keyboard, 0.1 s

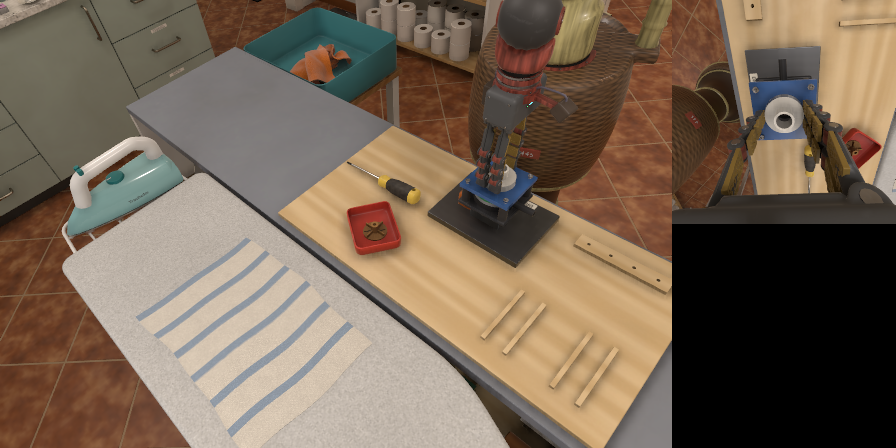R 224 605 630, 0 100 1, -72 1 -70, 56. Camera 747, -9 75 66, 99 12 0

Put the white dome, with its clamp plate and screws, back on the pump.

> z18
